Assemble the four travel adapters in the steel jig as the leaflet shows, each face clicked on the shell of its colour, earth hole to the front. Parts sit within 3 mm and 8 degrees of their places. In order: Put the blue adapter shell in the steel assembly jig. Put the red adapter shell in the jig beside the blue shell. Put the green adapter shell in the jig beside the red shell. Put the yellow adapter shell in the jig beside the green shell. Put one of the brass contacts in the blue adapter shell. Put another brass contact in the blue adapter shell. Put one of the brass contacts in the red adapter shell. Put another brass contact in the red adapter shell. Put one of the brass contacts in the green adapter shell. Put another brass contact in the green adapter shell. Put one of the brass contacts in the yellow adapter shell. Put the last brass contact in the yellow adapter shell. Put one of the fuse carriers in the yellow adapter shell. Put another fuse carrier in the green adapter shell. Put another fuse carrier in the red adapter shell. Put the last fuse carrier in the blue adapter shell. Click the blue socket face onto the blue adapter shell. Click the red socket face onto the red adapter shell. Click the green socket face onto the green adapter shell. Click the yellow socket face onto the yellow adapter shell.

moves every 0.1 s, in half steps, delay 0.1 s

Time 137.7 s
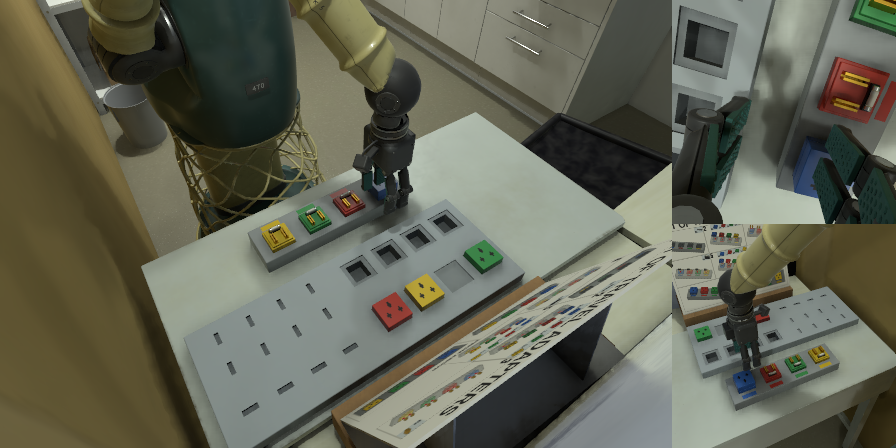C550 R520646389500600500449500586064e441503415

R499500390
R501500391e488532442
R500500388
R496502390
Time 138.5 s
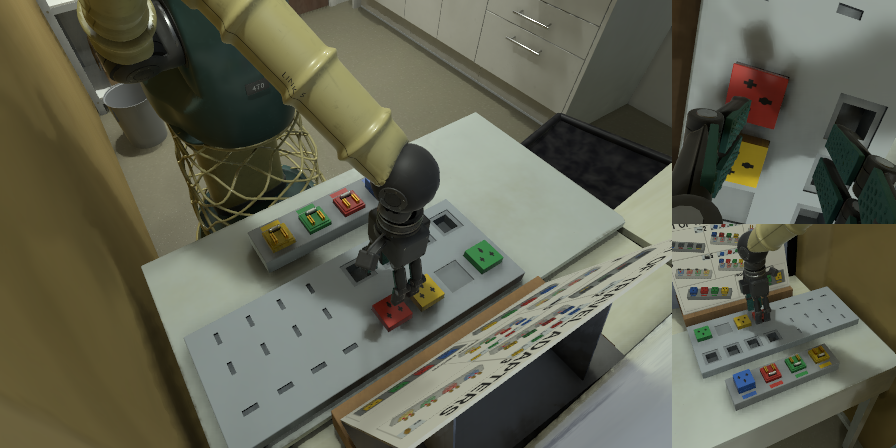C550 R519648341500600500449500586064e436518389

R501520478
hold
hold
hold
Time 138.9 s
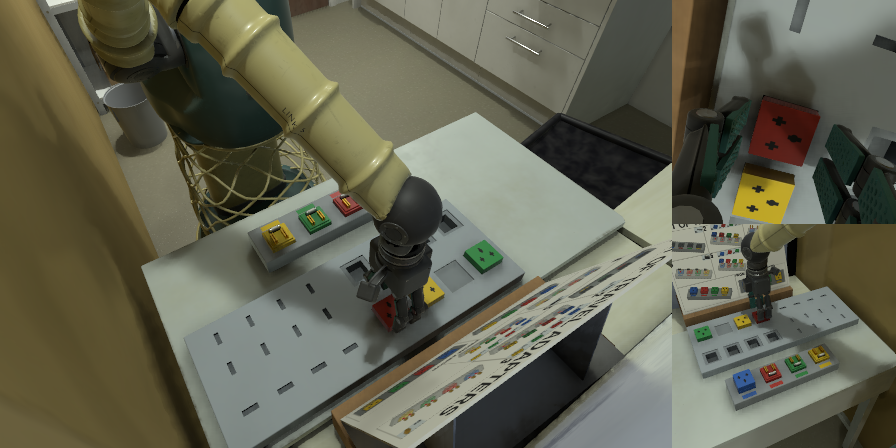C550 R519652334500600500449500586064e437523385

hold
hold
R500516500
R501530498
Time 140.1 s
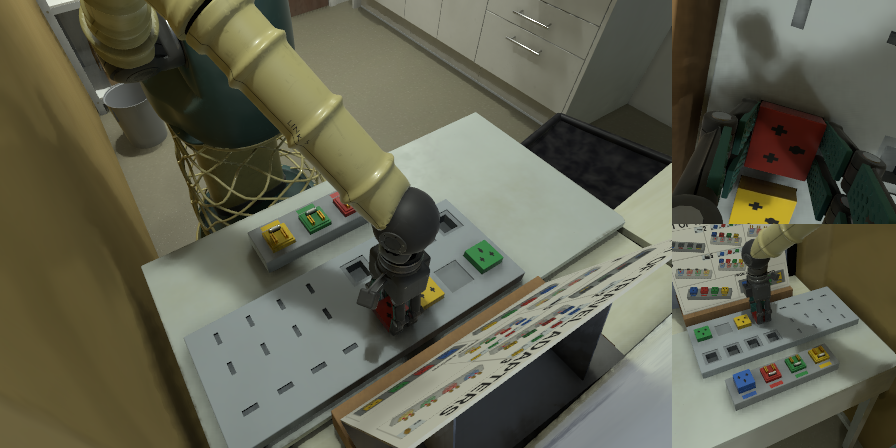C550 R519657334500600499449500586050e439525384

R500500500500500500490
R500500500500500500490
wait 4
R500484500
R500468503
R497452518e478472513
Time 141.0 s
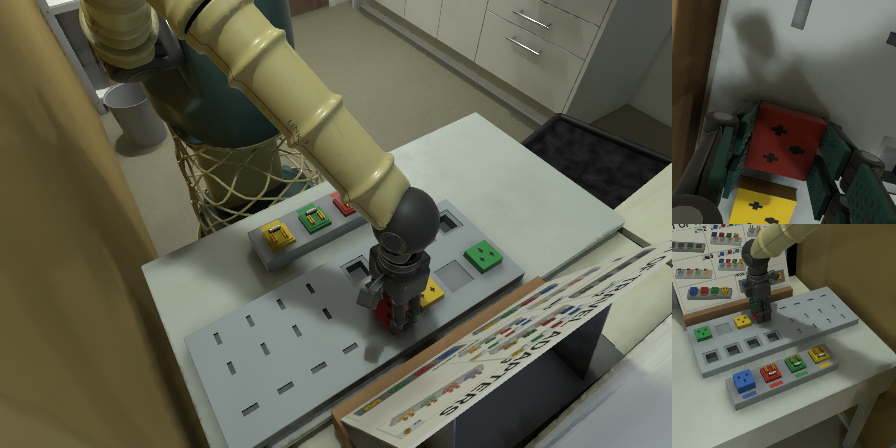C550 R519656334500600500449500586049e439525384

R491446536e472462524
R482454561
R477472585
R476486597
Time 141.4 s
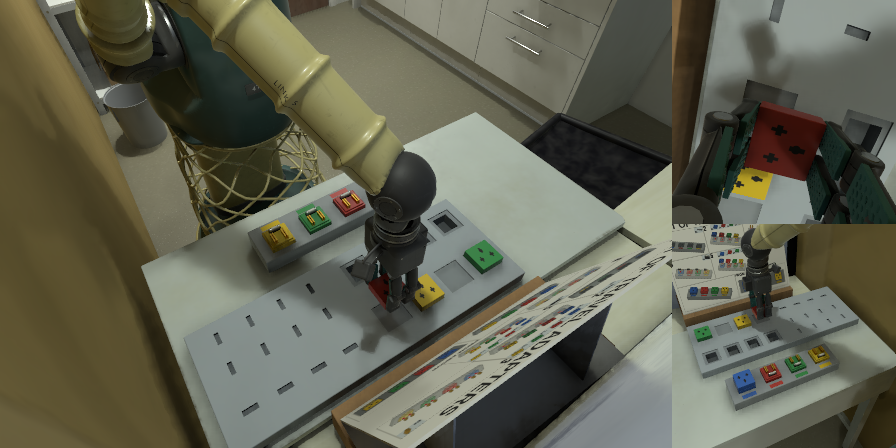C550 R517646341500600499449501586049e434516390

R475494598e486458547
R473498597e485462541
R473500597
R474500600
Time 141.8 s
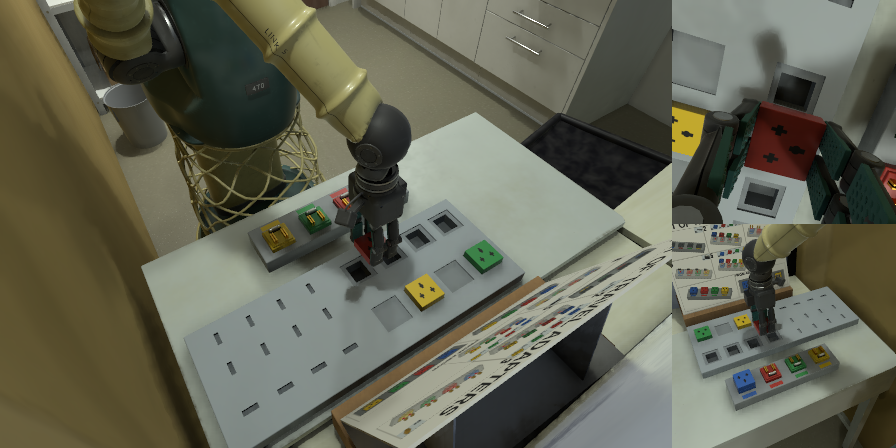C550 R512644362500600499449501586049e431506401

R475500598e492468551
R473500597e492472548
R474504593e496474546
R479510579e501482538
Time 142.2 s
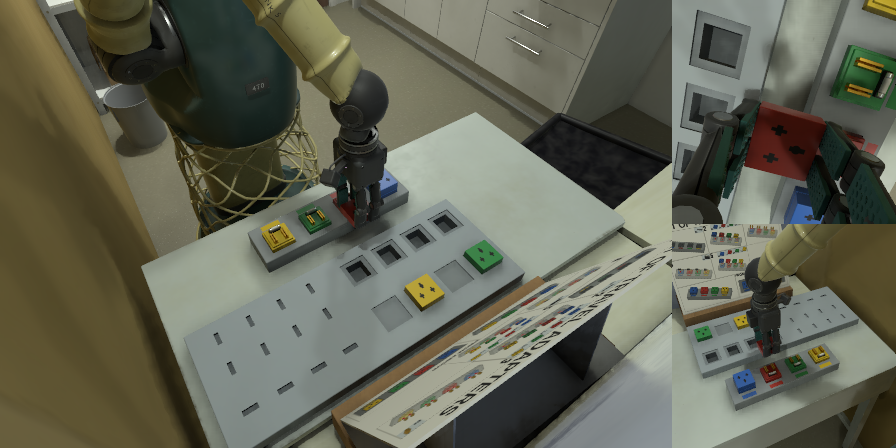C550 R506645384500600499449501586049e430499414

R486516557
R494516528
R498514509
hold
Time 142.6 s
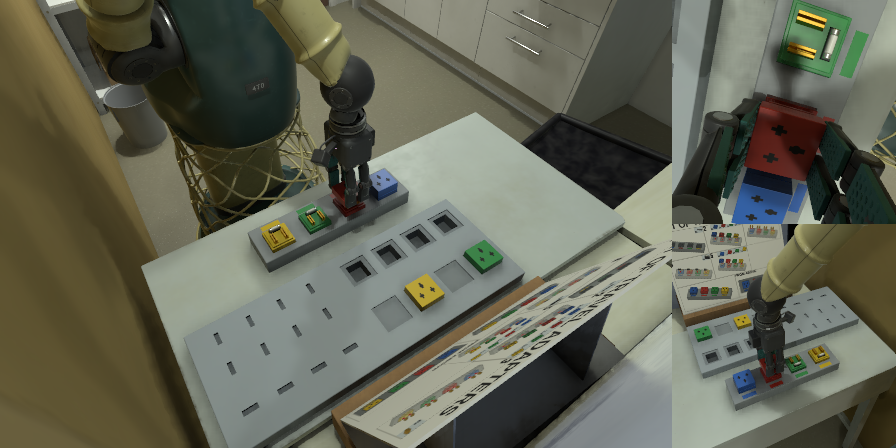C550 R503647397500600499449501586049e432496420

hold
hold
hold
R500500500
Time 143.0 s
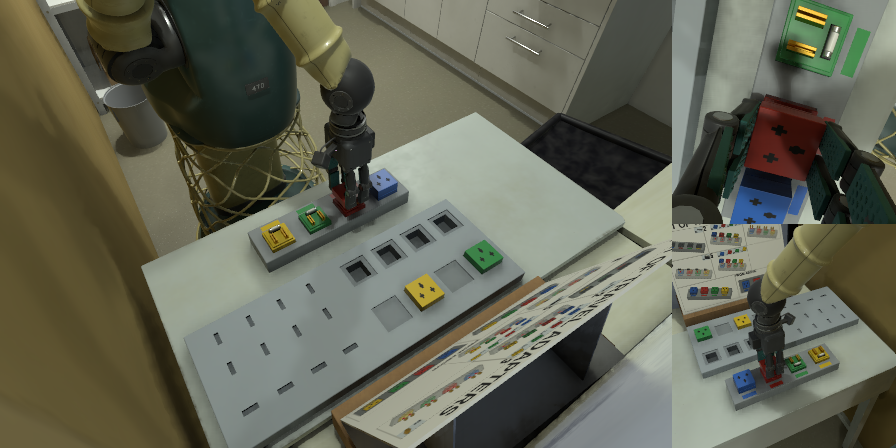C550 R503648397500600500449500586049e432496420

R500502503493500502500
R501506506488498503500
R502508507488498503500
R500510503
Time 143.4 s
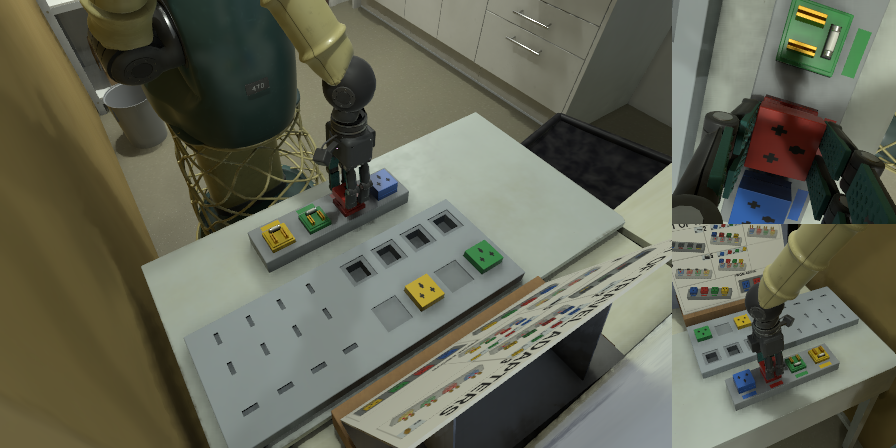C550 R503649397498600494449504586049e436496425

R500510500
R499512502
R500508500
R499504494
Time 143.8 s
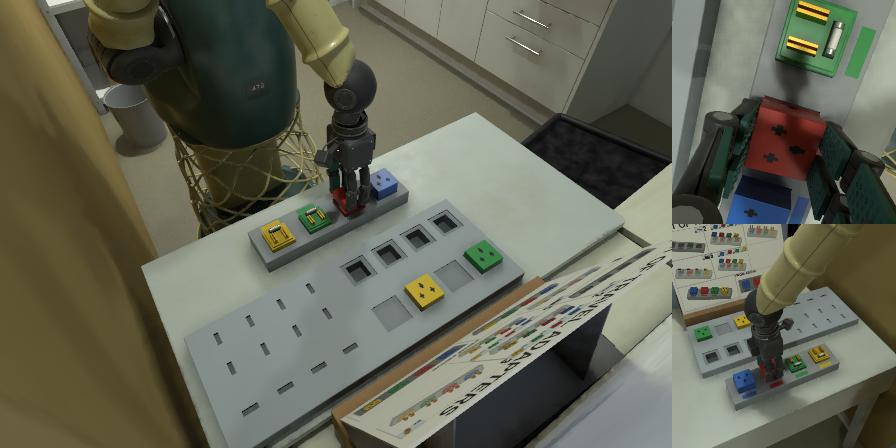C550 R503652397498600493449505586049e439496428

R498502493
R498502496
R500504497503500500500
R500508497507500498500
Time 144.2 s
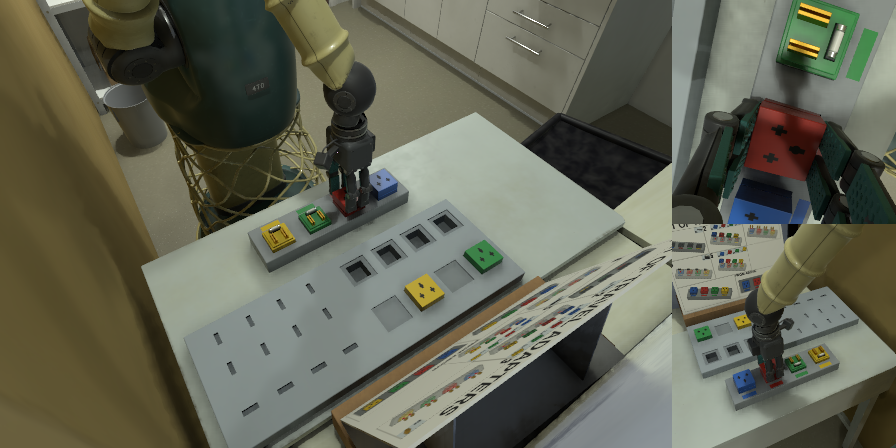C550 R503652397498600494449505586049e439497426

R500512497510500497500
R500512497507500498500
R500510497503500500500
hold
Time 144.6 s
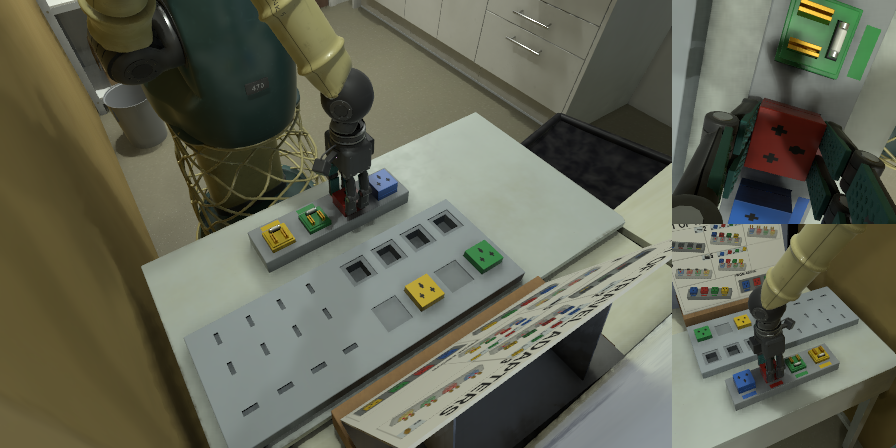C550 R503652397500600500449500586049e436498419

hold
R501506498
R501500498500500500515
R501500498500500500514
hold
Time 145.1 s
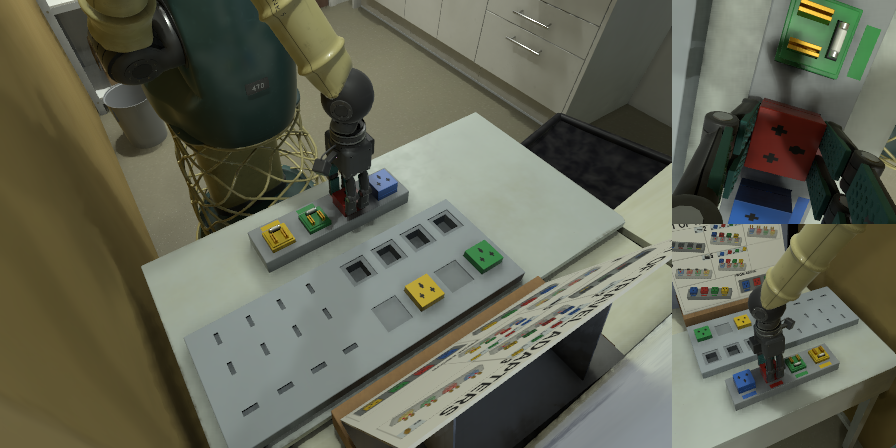C550 R503652397500600500449500586052e435498419

hold
hold
hold
R500484500e484494495
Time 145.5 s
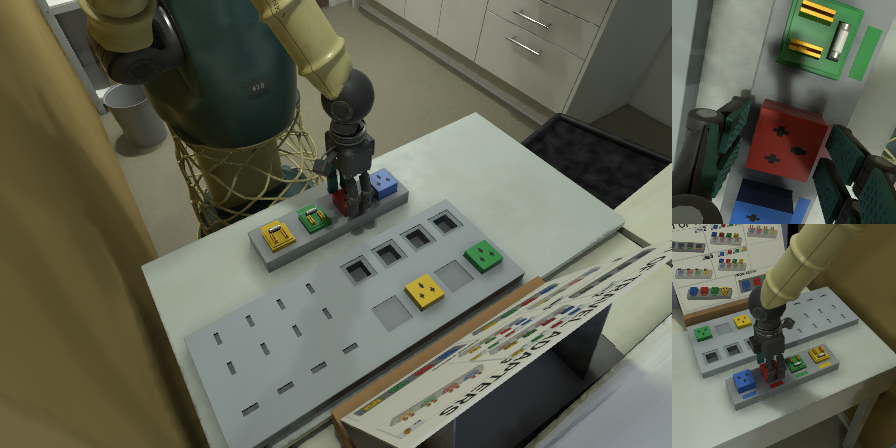C550 R503653396500600500449500586064e436498419

R504470498e477490498
R527470483
R557480467
R579492457
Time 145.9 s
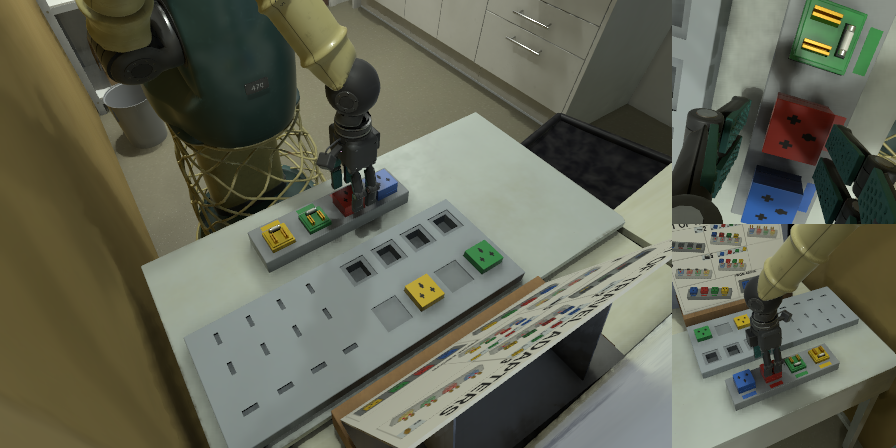C550 R507647394500600500449500586064e433497418

R590498449e547540467
R595500446e550546462
R595502446e554548468
R596502447e555548473
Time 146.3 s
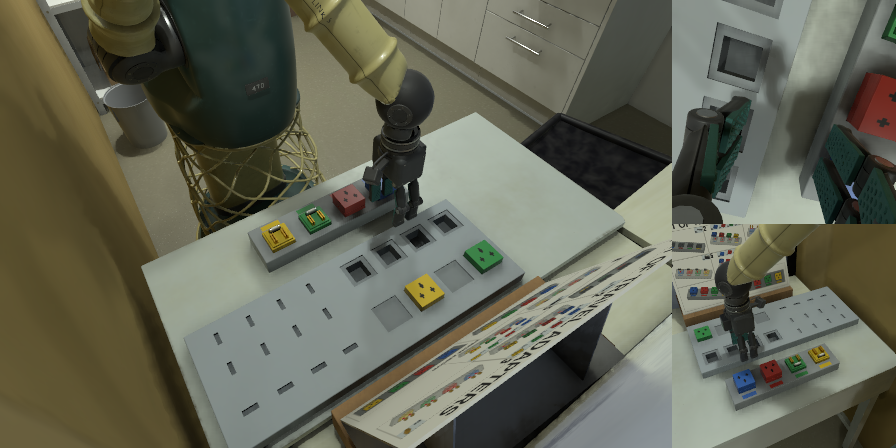C550 R526646382499600500449500586064e443505412

R595500448e553552475
R595500446500502497500e553554475
R594502447e555558476
R594508447e558564476
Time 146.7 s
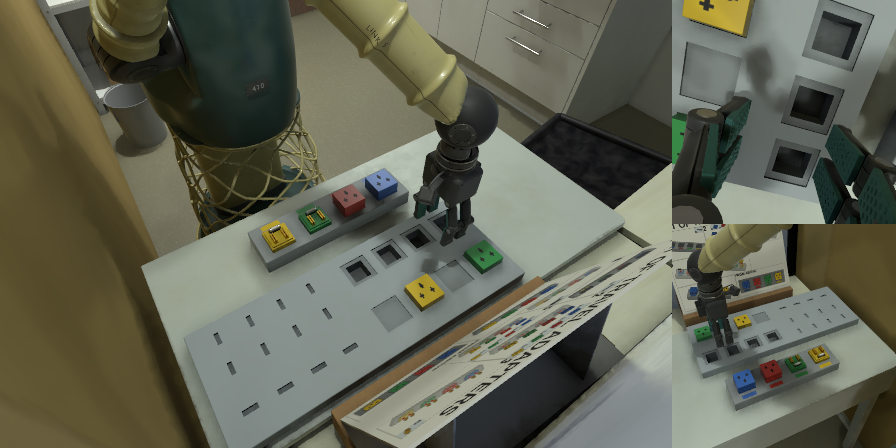C550 R547646371500600501450499586064e455517406

R588516451e558568478
R566526462e547560483
R542530476e534546488
R518520489
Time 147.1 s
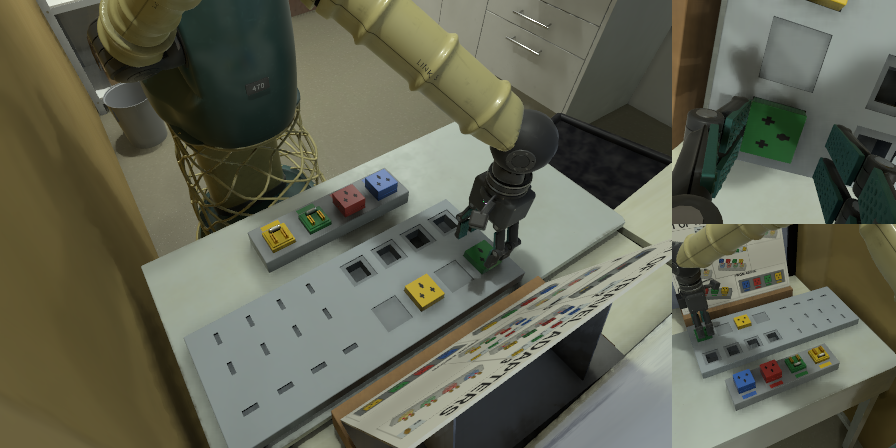C550 R563651361499600501450499586064e466531400

R505508496
R500500500
hold
hold
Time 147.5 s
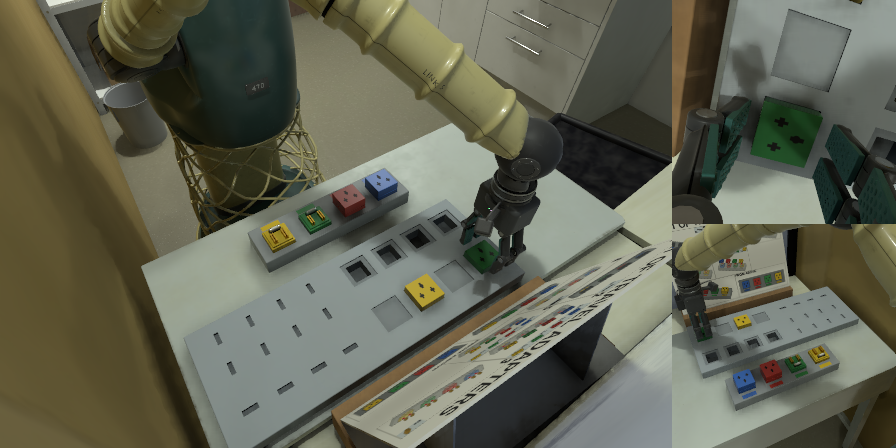C550 R565652360500600500450500586064e469534400

hold
R499514502
R498528503
R499528502
R500514500
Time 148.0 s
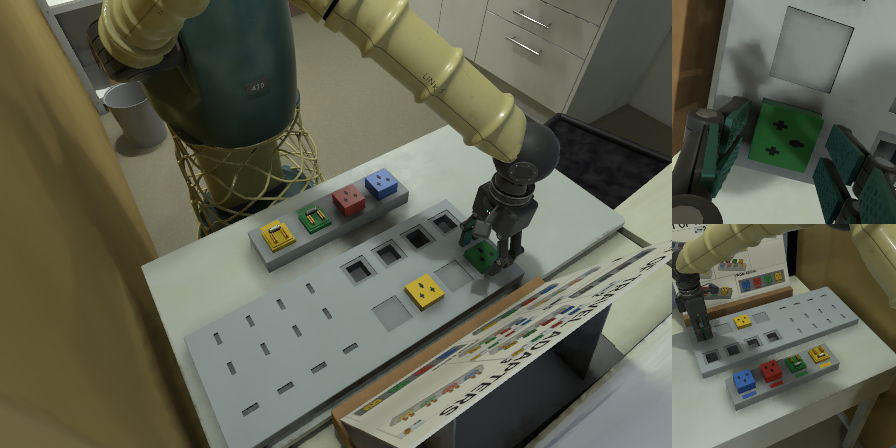C550 R564655361500600500450500586064e469535400

hold
hold
R499500502500500500460
R499500502500500500460
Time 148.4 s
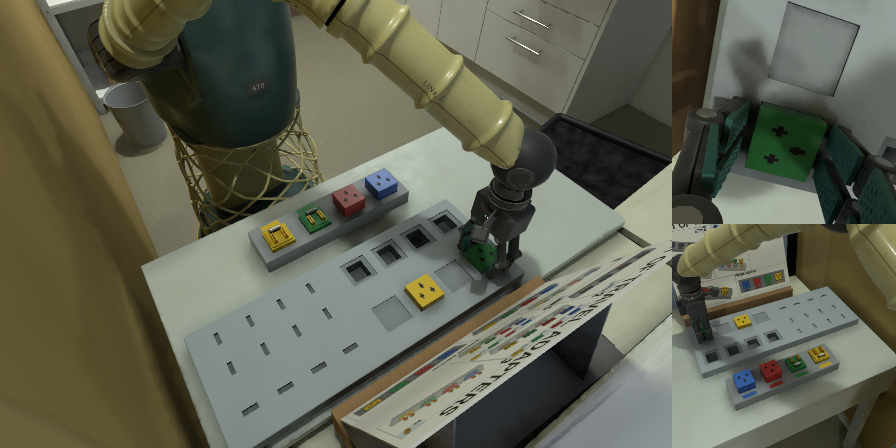C550 R564657361500600500450500586064e470536399

R500500500500500500460
hold
hold
hold
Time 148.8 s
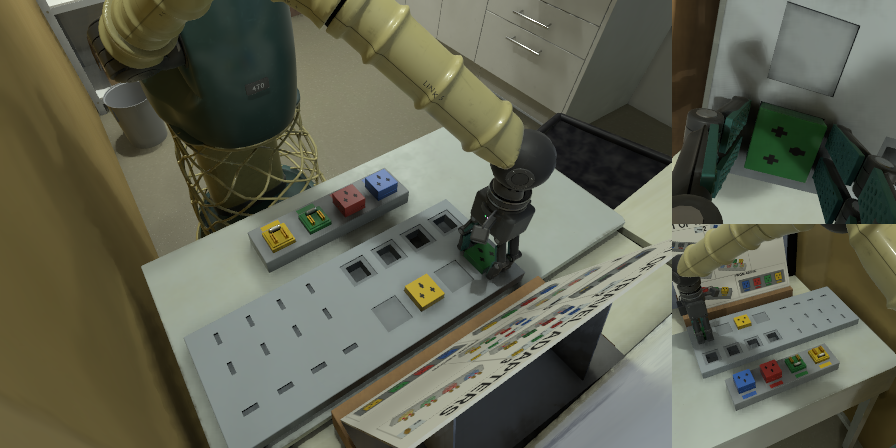C550 R564657361500600500450500586061e470536399

R502500501500500500460
R502500501500500500490
R500500500500500500490
R499498502500500500490
hold
R500500500
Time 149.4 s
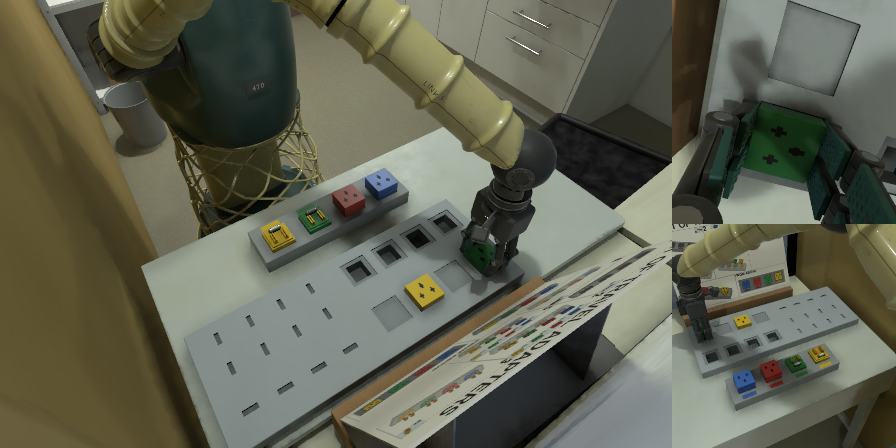C550 R564657361500600500450500586049e470536399

hold
hold
hold
R500484500
R496466502
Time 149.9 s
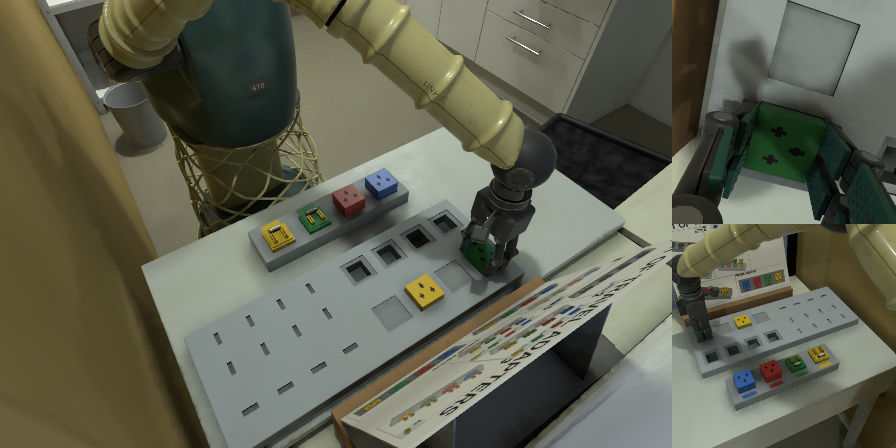C550 R564657361500600500450500586049e470536399

R480450507e472464507
R460444513e458450509
R430456521e444436511
R407472528e436432512
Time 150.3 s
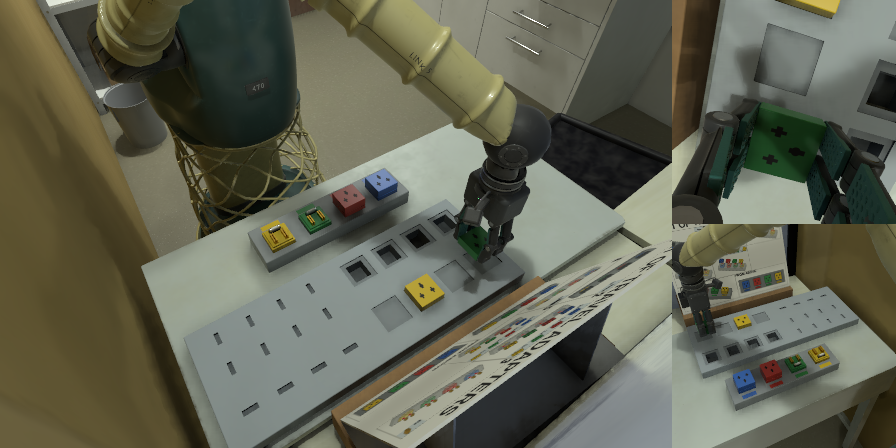C550 R558647363501600500450501586049e464529401

R395486532e432434512
R393496533e433442513
R393500533e435448514
R393500533500500503500e435452514
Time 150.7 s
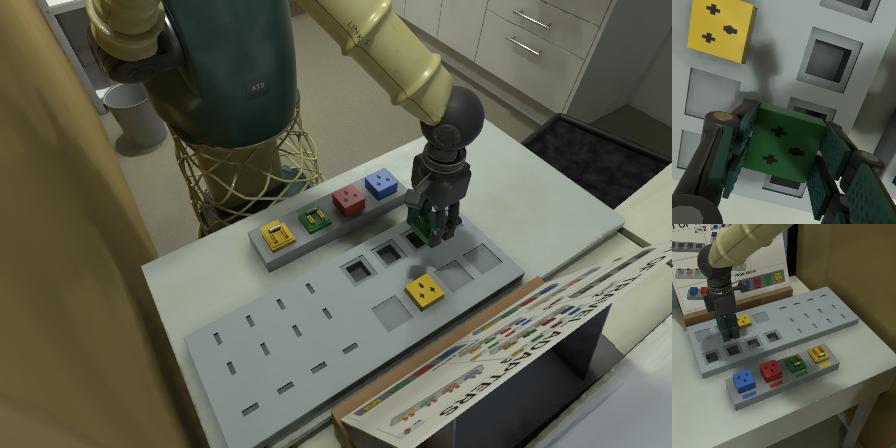C550 R536645370501600500450501586049e450514405

R393498533
R393498533
R395498532
R395500532e434464516
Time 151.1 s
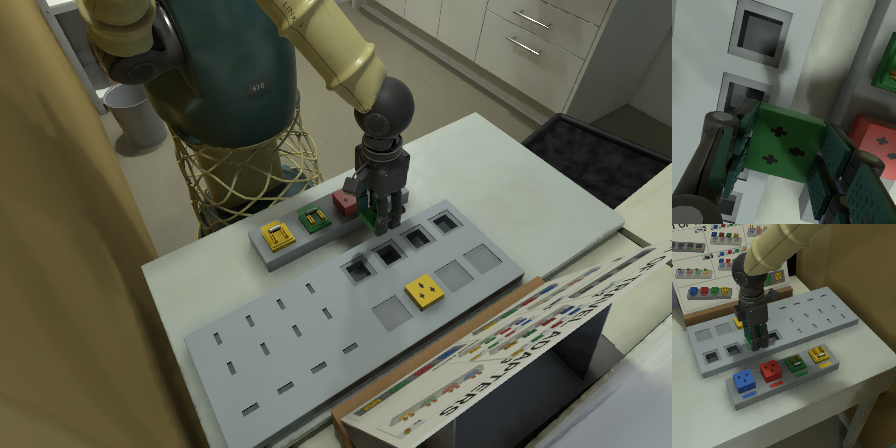C550 R513645377501600499450501586049e436503409

R395502534e432468514
R396504533
R417508525
R441514519
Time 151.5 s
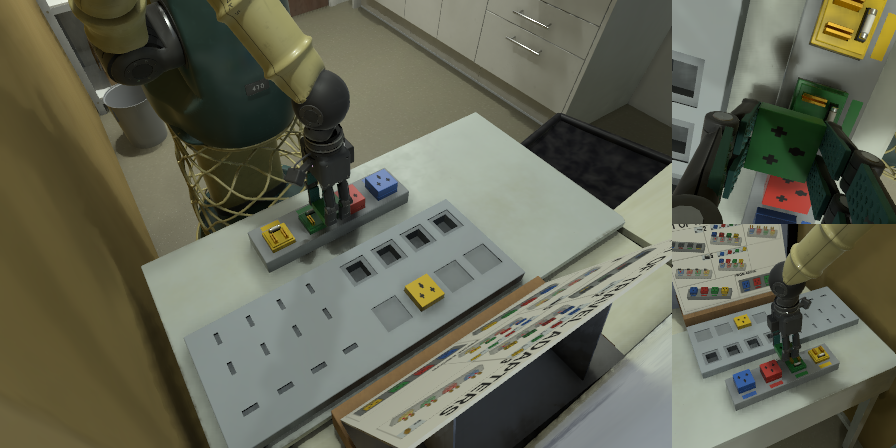C550 R491645384501600499450501586049e421496413

R470518507
R490514503
R499508502
hold
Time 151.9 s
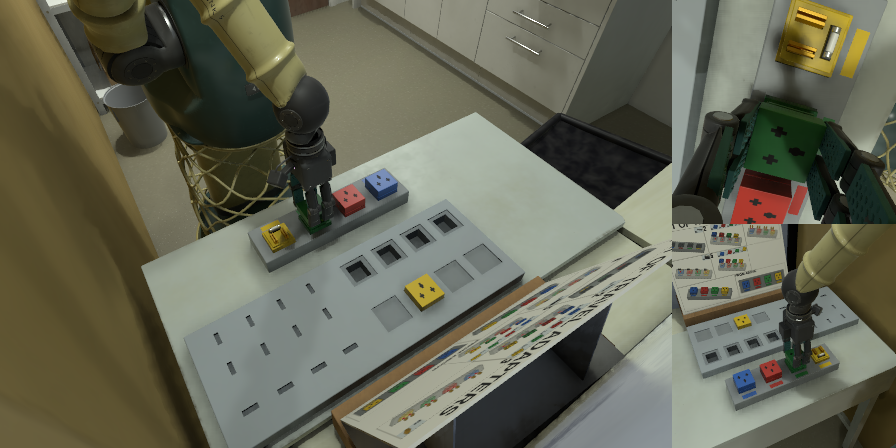C550 R485648386500600500450500586049e419495414

hold
hold
R502502501497498500500
R502504504490498503500
R502506507488500503500
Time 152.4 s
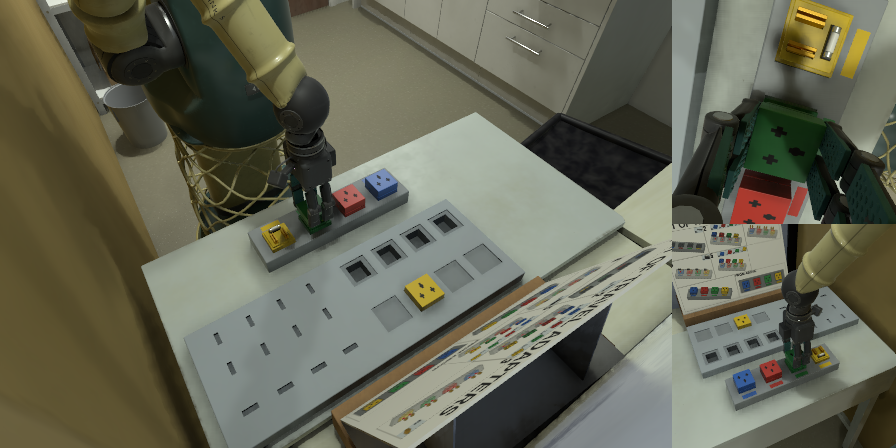C550 R485649386500600499449501586049e420495415

R501508506490500503500
R500510500
R498512499
R500510500
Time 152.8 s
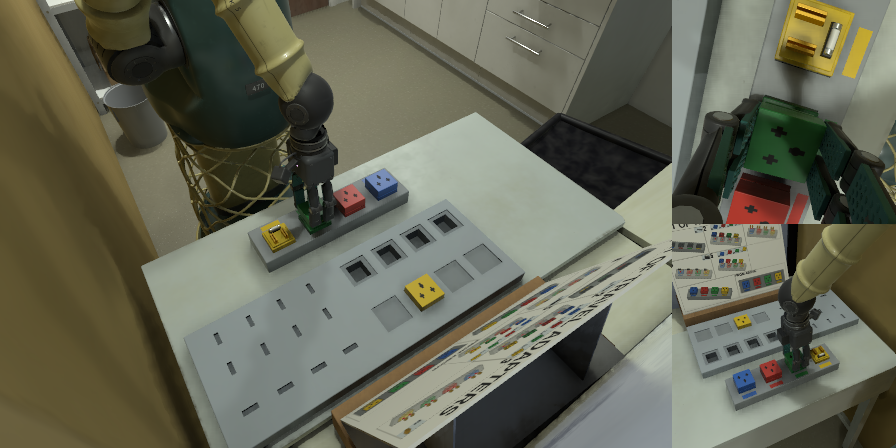C550 R485651387498600493449505586049e427494422

R500506497
R500502493
hold
R500502497501500498500
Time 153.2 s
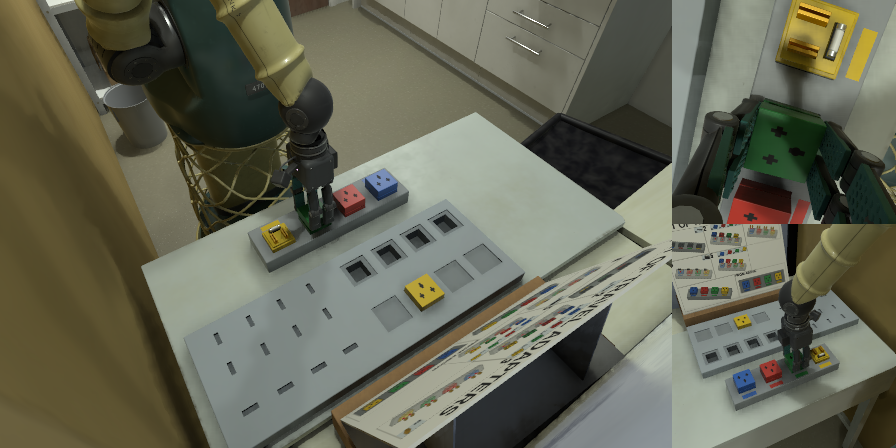C550 R485652386498600493449505586049e428494421

R500506497504500498500e485506469
R500510497510500497500e477512453
R500512497511500498500e477514453
hold
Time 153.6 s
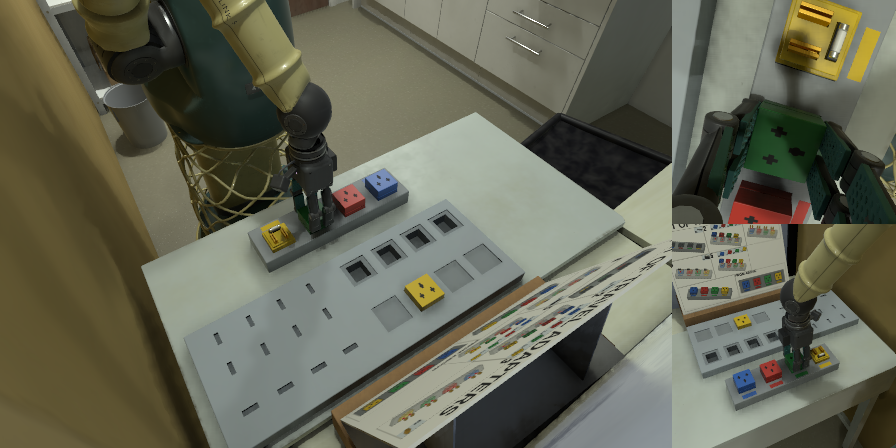C550 R485653386499600497449502586049e424496415

hold
R501504498500500500500
R501500498500500500515
R501500498500500500514
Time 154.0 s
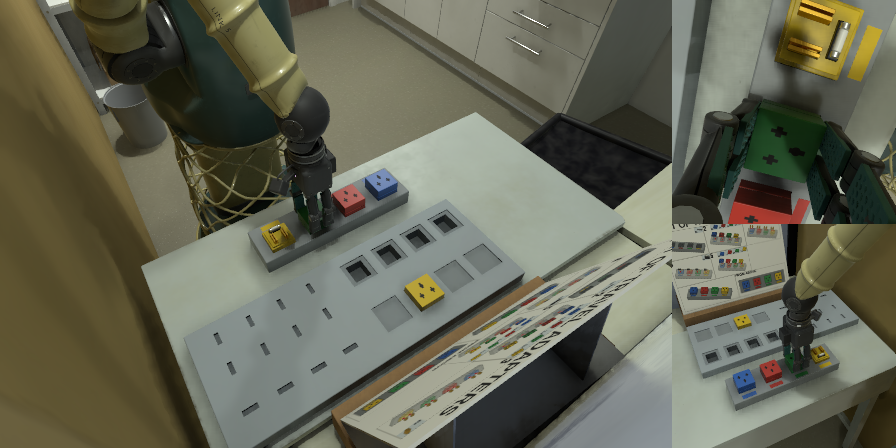C550 R485653386500600500449500586049e422497412

hold
hold
hold
hold
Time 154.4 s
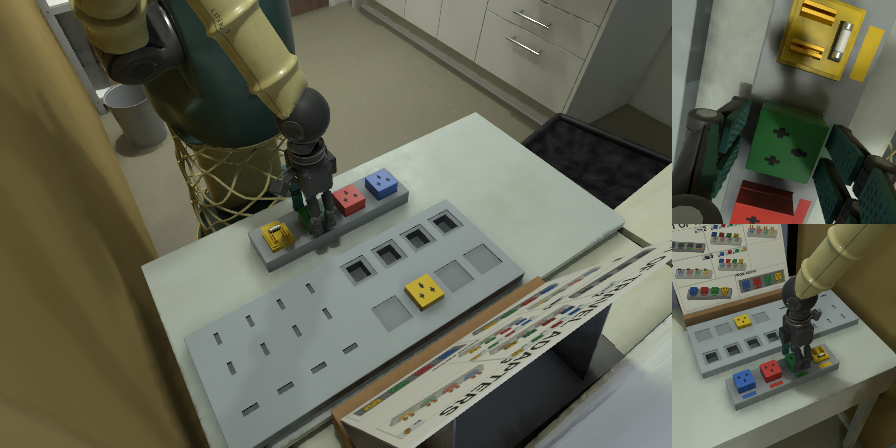C550 R485653386500600500449500586064e422497412

R500484500
R502470497
R520468483
R545480463
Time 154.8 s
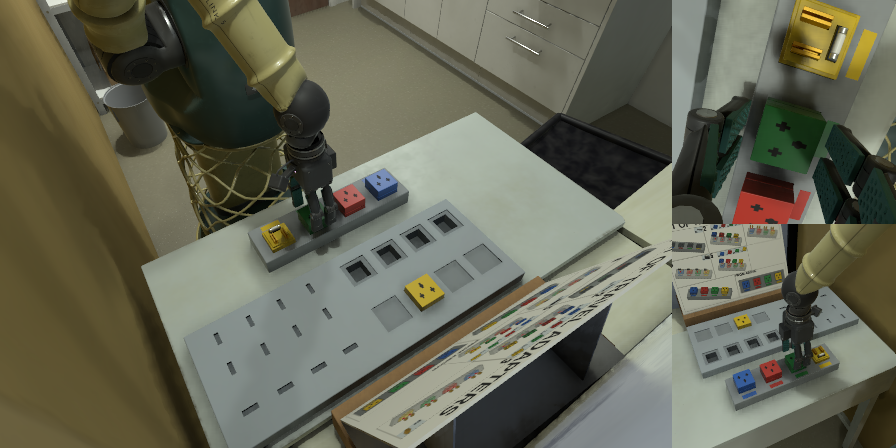C550 R486649385500600500449500586064e420495413

R565490446e525526466
R572496439e533534459
R575498436e540536463
R578500435e545538463
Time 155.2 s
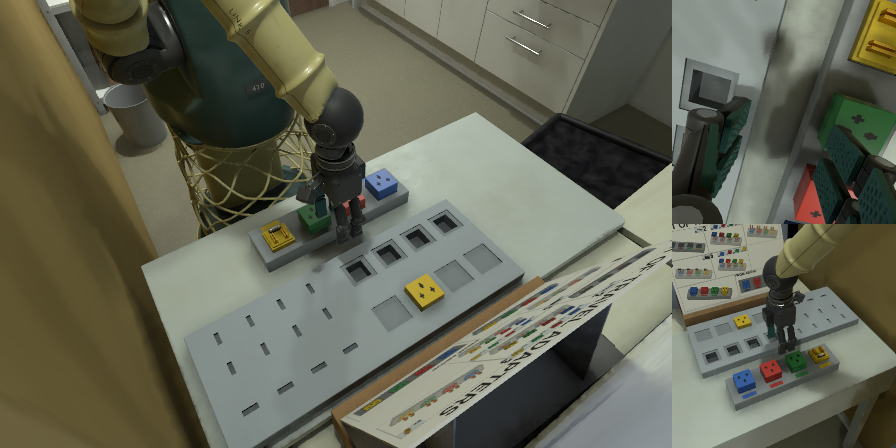C550 R499647373500600500449500586064e424500407

R578500435500502500500e543540465
R575500436e545544466
R575502436e544546468
R576502437e545548469
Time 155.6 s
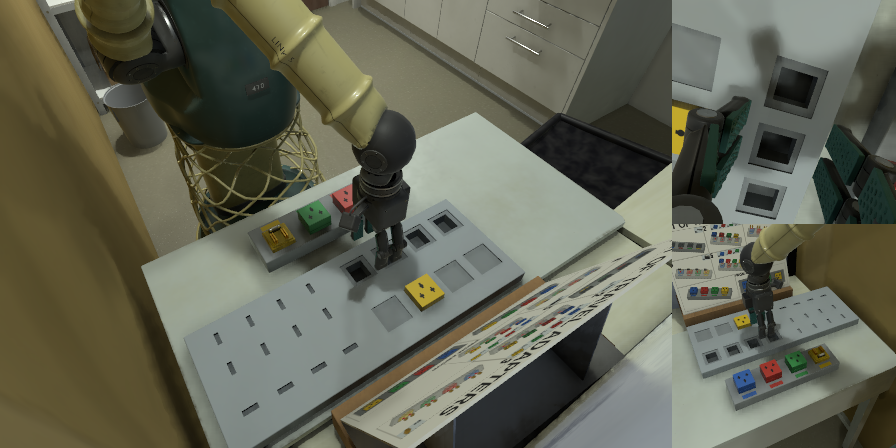C550 R516646359499600501450499586064e433509399

R575508439e548550468
R570514442e547552470
R552526456e541548475
R534530471e529538481
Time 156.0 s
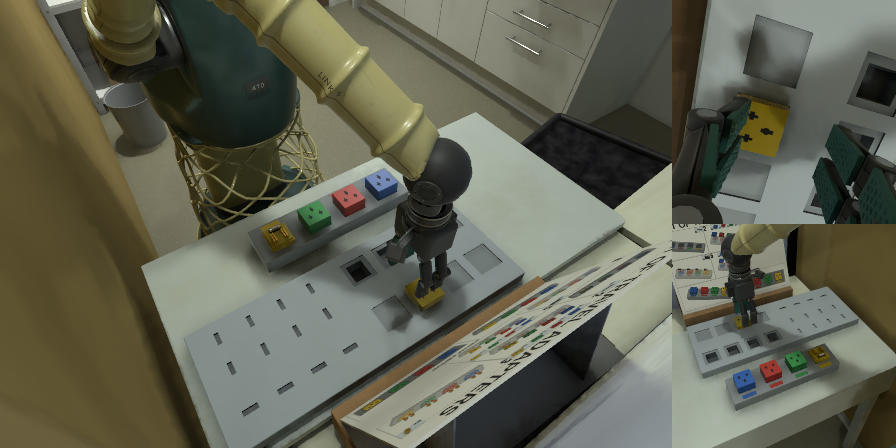C550 R531649346499600501450499586064e444520392

R515520486
hold
hold
hold
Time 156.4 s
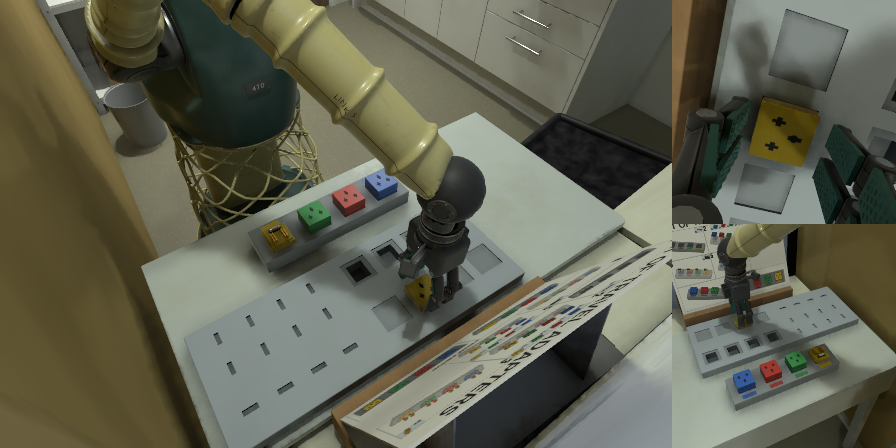C550 R534652343500600500450499586064e448526389

R500516500
R500530500
R500526500
R500512500
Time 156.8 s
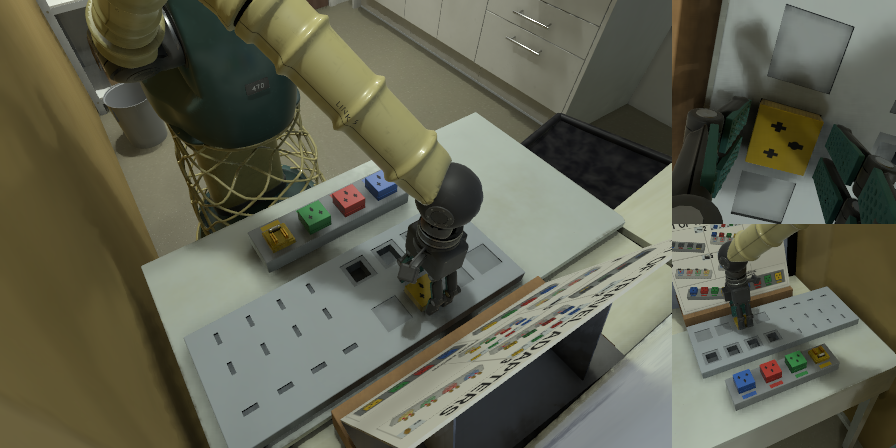C550 R534656343500600500450500586064e449527388

R500504500
hold
hold
R499500502500500500460
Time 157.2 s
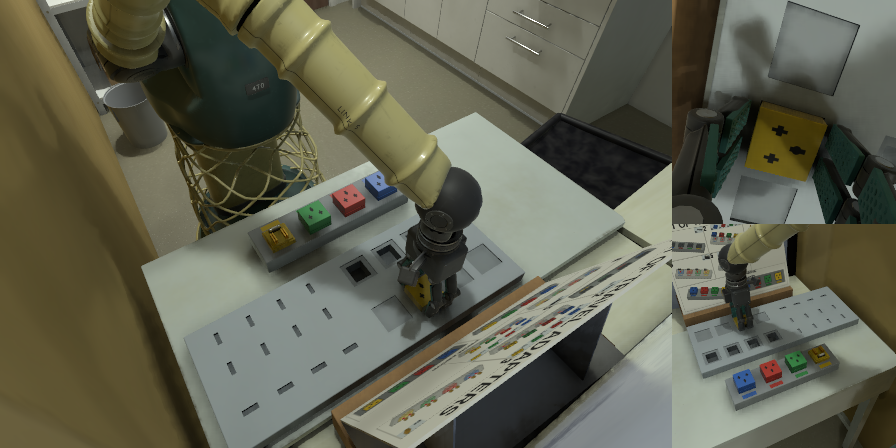C550 R534657343500600500450500586064e450528388

R499498502500500500460
R500500500500500500460
R500500500500500500460
R500500500500500500490
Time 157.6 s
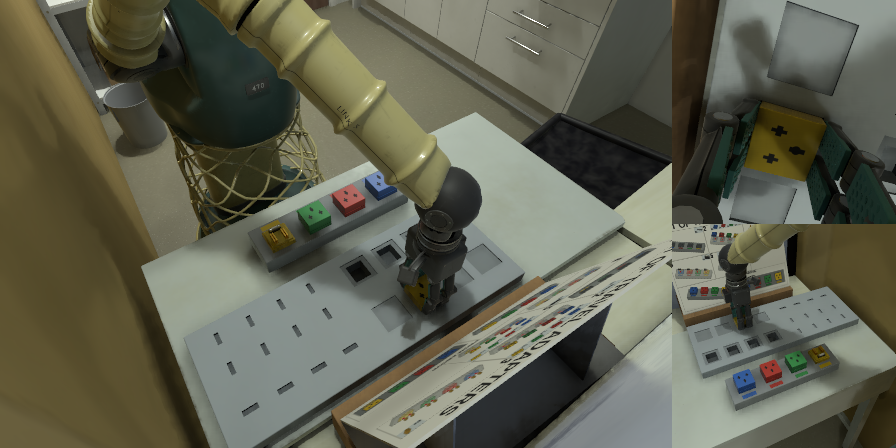C550 R534657343500600500450500586049e450528388

R500500500500500500490
R500500500500500500490
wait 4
R500484500
R499466502
R486452509e473468513
R468448516e459458515
